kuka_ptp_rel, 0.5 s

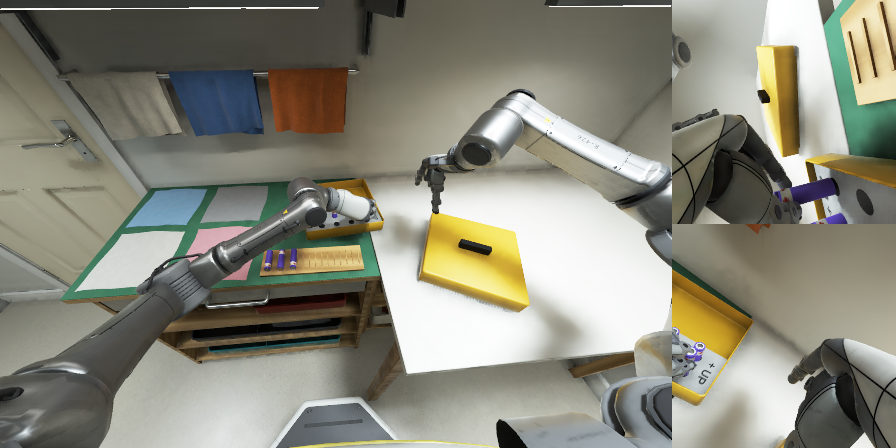R joints 53 71 -36 109 -118 79 -134, 612 -285 177, 0 0 -100, 100 0 0, 74, tips 9 -10 133, 17 112 134, 7 47 80, -11 44 71. L joints 48 22 -48 102 62 -45 -78, 659 -139 91, 70 -48 -53, 57 82 0, 5, tips 16 -36 134, 17 -66 136, 7 -48 70, -11 -45 62. Torso joints 662. Base. Head -4 45. Camera 137 -7 563, 70 -4 -71, -6 -100 0

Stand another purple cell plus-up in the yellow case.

R: GRIP(73.5)
L: PTP_REL {A1 -0.12, A2 0.02, A3 -0.09, A4 -0.28, A5 0.20, A6 0.25, A7 -0.42}
L: GRIP(0.0)
